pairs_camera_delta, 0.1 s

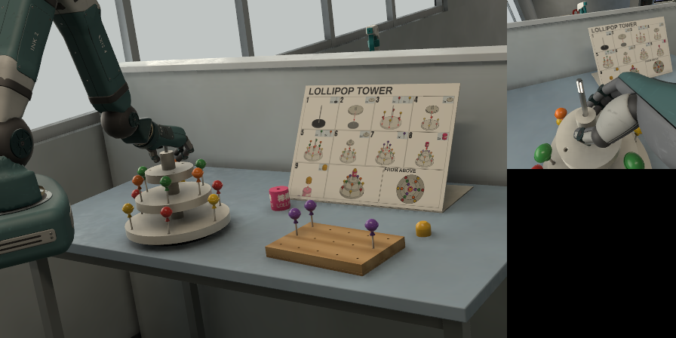R -199 -31 1799, -14 51 85, 94 -21 27, 34, tips 15 22 124, 22 71 126, 4 71 125. Base. Camera 598, -13 -96 -26

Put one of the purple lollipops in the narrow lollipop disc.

position x=-2 y=-21 z=-9 rotation rx=+0.1 ry=+0.2 rz=+0.1 grip=-1 thumb thumb_x=+0 thumb_y=+1 thumb_z=+0 index index_x=+0 index_y=+0 index_z=+0 middle middle_x=+0 middle_y=+0 middle_z=+0 | base forward=+0 left=+0 turn_left=+0.0
